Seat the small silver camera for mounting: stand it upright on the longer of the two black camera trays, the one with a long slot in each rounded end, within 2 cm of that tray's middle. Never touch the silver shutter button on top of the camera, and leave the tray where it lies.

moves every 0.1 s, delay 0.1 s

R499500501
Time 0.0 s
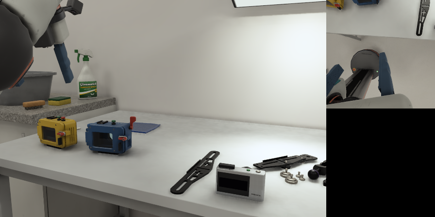C509 R453508397511590542599492491096e460493320

R501500502500501500500
R508502504499507501500
R519507508499516502500
R531513512498526503500
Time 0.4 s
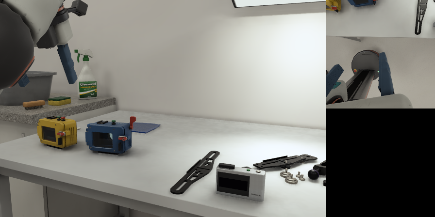C509 R457509399514591540598494479096e460493322

R544518514498535502500
R555524512498542500500
R563529508499548498500
R569533502501550494500
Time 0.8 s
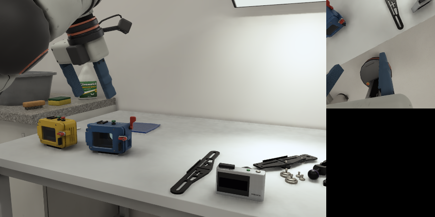C509 R481520403532592522567494426096e463488329

R571535494501550489500
R568534488502548485500
R563531483503543481500
R556525480503535479500
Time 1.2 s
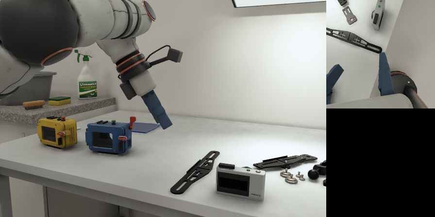C509 R508534399553585495507490401096e466487336

R548520479503528479500
R537514482502521481500
R526509487502514485500
R514504493502507491500
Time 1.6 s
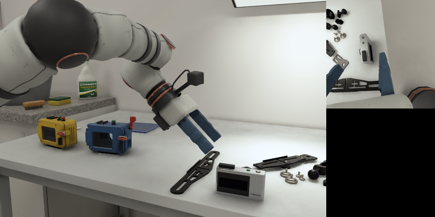C509 R528543390569567472464498407096e470488345

R505501497501503496500
hold
hold
hold
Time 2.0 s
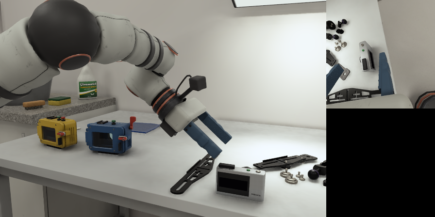C509 R530543389570565470461500408096e470488346

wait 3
R498499501
hold
R499499500
hold
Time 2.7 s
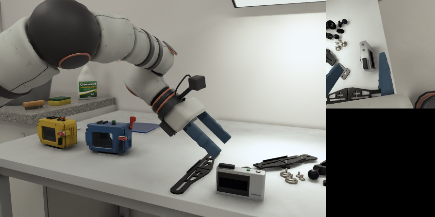C509 R530543389570565470461500408096e470488346

hold
R503509508500499501500
R507519516501499503460
R508522519502499504460
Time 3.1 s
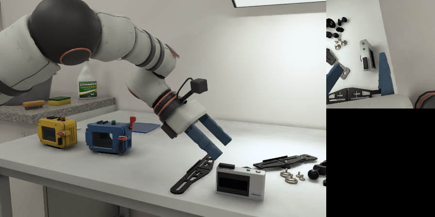C509 R532547392569566471462499408096e470486352

R508522518502499503460
R508522512501499502500
R509521506
R507516503501499500500
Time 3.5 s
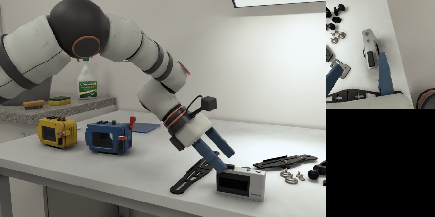C509 R535556397567569472462499407096e470485361

R504509502501499500460
R501503502501500500466
hold
hold
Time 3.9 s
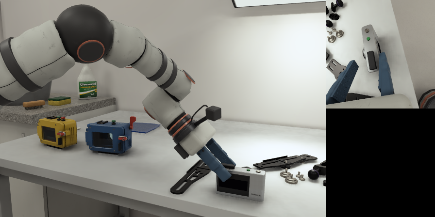C509 R537560398567569473463500407056e471487365

R499499500500499500460
R499499500500499500460
R499500500500500500460
R499500500500500500475
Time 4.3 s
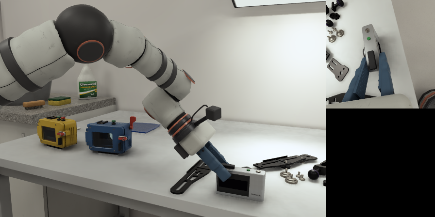C509 R537560398567569473463500407025e471487365

R499499500
R499494500
R499487500
R499475500
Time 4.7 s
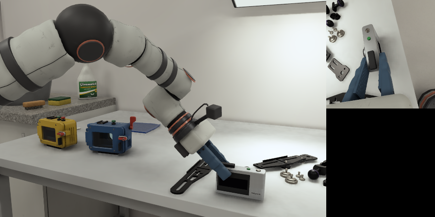C509 R537557399567570474463500407025e471486364

R498469499
R498478499
hold
hold
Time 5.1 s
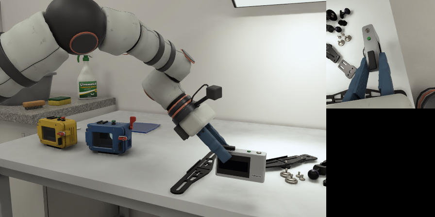C509 R537549398567570474463500407025e470484361

hold
R500498504500496499500
R500497507500492499500
R500498510500487499500
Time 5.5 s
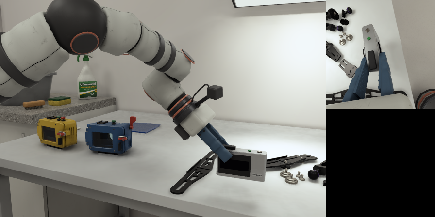C509 R538549400569569478469500405025e470484360

R500498513500484499500
R501498514500483500500
R501498514500482500500
R500498514500482499500
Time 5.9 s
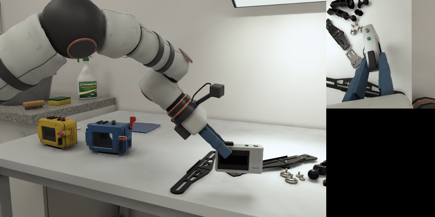C509 R538549406572569496495500400025e471486354

R500498514500483499500
R500498514500483500500
R500498514500483500500
R500498513500483500500
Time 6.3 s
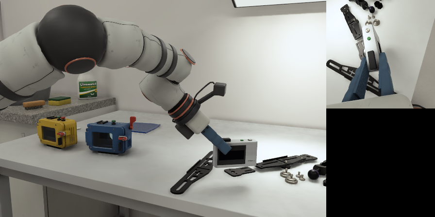C509 R539548412571569515521499402025e472491347

R499498513500482500500
R499498514501483500500
R499498514501483499500
R498499514500482499500
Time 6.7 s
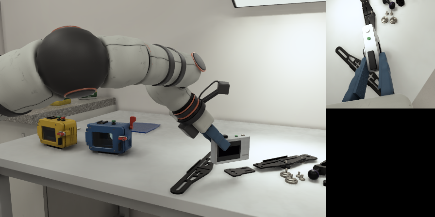C509 R539548418564569534547500412025e474499342

R497499514500482500500
R496499513500483500500
R495500513500483499500
R494502512500483499500
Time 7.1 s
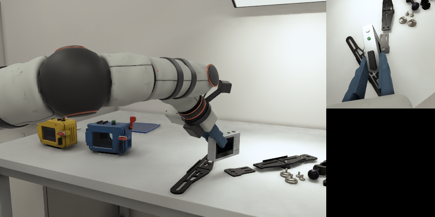C509 R538548424553569549569499428025e475504341

R492504510500483500500
R490504507500482500500
R489505504500482499500
R488506502500483499500
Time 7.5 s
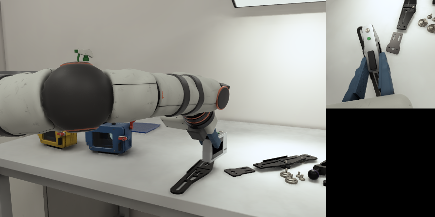C509 R534550428537569562586499449025e476510340

R487505502500483500500
R490504501500486500500
R493503500500491499500
R495501500500496499500
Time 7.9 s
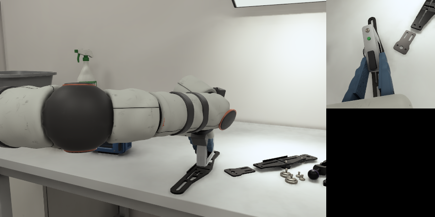C509 R530553428524569568595499468025e476515339

hold
hold
hold
R498506499500500501500
R497513499500499502500
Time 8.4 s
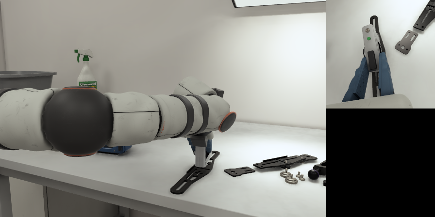C509 R530553428524569568595499468025e476515339

R498512499
R499507500
R498503500
R498502500500500500523
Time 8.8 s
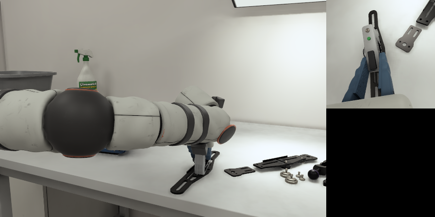C509 R530558428522570568595500469025e476516339

R498501500500500500500
hold
hold
hold
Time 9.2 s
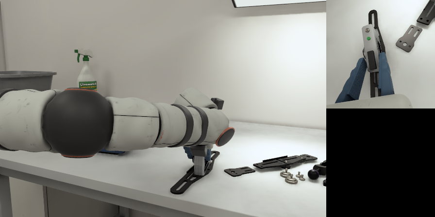C509 R530559428522569569595500469045e476516339

hold
hold
hold
R500497498
R502491497
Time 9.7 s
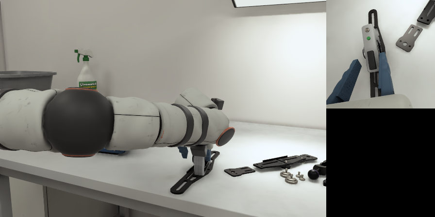C509 R530558428522570568595500469048e476516339

R502478496
R501465495500500499540
R500458495500500499540
R499459496500501500540
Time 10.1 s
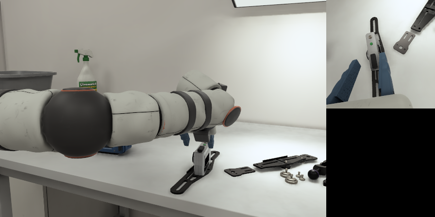C509 R531547427522569568595500469059e476515339

R498475498500501500525
hold
hold
hold
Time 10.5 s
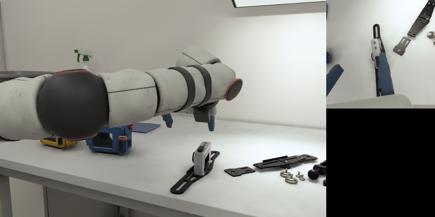C509 R531539426523569568595500468096e475510339

hold
hold
hold
hold
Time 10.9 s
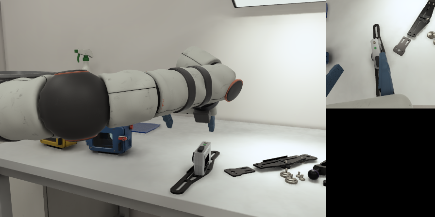C509 R531539426523569568595500468096e475510339

hold
hold
hold
hold
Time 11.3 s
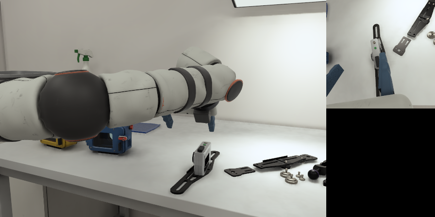C509 R531539426523569568595500468096e475510339

done
